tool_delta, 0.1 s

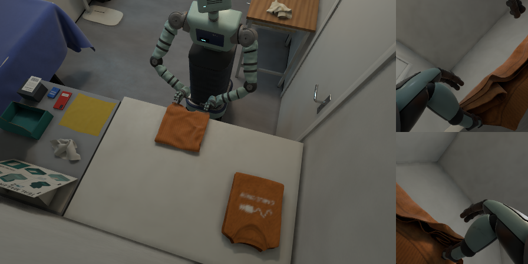R -132 1298 812, -32 -8 -94, 2 -100 7, 65, tips 13 0 104, 17 78 105, 4 78 105. L 58 1319 748, -32 -8 -95, -2 100 -7, 65, tips 12 0 104, 18 -78 105, 3 -78 105. Base. Camera 1315, 1 91 42, 100 -1 0

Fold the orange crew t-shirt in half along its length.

R500499501500500500501t500500500i500500500m500500500 L500500501500500500501t500500500i500500500m500500500
